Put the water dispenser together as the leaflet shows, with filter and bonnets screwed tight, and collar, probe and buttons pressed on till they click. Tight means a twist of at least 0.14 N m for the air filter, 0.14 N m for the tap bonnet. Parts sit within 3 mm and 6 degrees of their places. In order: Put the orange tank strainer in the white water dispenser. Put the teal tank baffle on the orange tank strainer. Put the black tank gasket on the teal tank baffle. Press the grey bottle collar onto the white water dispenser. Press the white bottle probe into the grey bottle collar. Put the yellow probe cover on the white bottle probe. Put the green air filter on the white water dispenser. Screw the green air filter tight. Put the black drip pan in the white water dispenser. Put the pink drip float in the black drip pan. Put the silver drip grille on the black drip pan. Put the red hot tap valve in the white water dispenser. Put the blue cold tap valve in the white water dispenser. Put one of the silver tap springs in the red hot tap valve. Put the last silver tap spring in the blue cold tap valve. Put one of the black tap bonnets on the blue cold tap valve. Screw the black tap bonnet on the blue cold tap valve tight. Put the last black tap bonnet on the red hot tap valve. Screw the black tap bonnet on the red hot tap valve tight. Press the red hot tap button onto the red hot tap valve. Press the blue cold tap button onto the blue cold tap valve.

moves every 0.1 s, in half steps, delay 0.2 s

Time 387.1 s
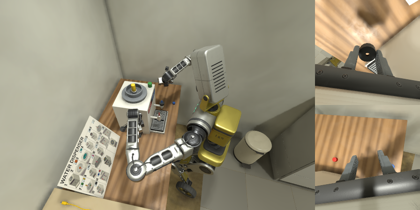C549 R508716490487579559598501521047e571658498 L467720374503600502461499592038e472679302

R418580544510450504500 L586438546500450500500e480452560
R412582526504446502500 L588456562498448498500
R406582508498444500500 L580480578498448498500
R404578494494446496500e460532488 L568504592498448500500
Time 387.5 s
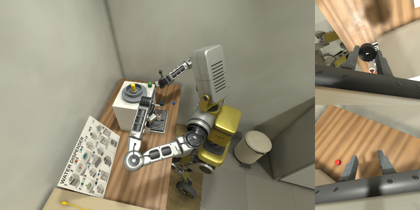C549 R492732502464572559584499554047e573666501 L485704382501600503430499571038e469670311

R404570478490446492500e444524478 L550530600498448500500
R406564468490446488500 L530548600500448500500
R414556462490448486500 L514548580500458500500
R420548460490450486500 L504540558500470502500
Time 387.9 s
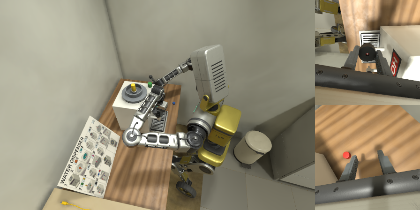C549 R471748500448577537556499583047e564673498 L498706402500600500408500539038e465664336

R432536462494458488500 L500526534500482502500
R448528468496468490500
R470516478496480494500
R488506492
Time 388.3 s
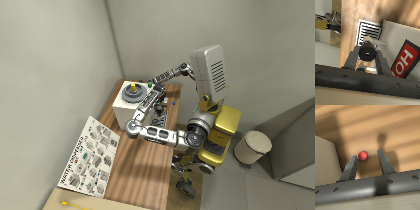C549 R455757493448584515525499597047e550680490 L499714413500600499402500519038e466666349

hold
hold
hold
L500504500500500498500
L500508500
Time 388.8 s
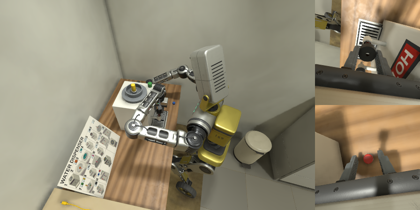C549 R452759491449585510520500598047e547683487 L499714413500600500402500520038e466666349

L500510498
L500510498
L500510500
L500510500
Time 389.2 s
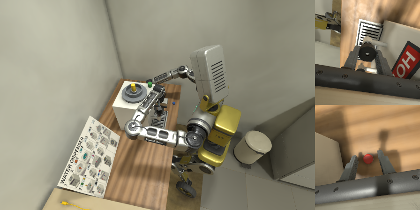C549 R452759491449585510520500598047e547683487 L499715413500600500402500520038e466667349

L502512500
L500512500
L500510502
L500510500
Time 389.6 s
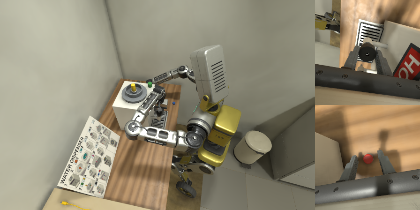C549 R452759491449585510520500598047e547683487 L499718413500600500402500519038e466668349

L500512500
L500512500
L500510500
L500510500
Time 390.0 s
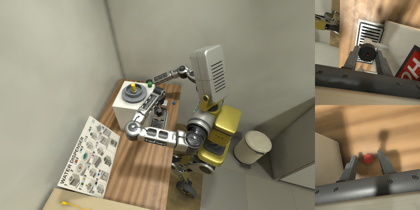C549 R452759491449585510520500598047e547683487 L499720413500600500402500520038e466670349

L500512500
L500512500
L500510500
L500510500
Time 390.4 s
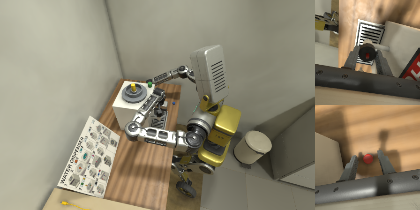C549 R452759491449585510520500598047e547683487 L499723413500600500402500520038e465671349

L500512500
L500512500
L500500500
hold
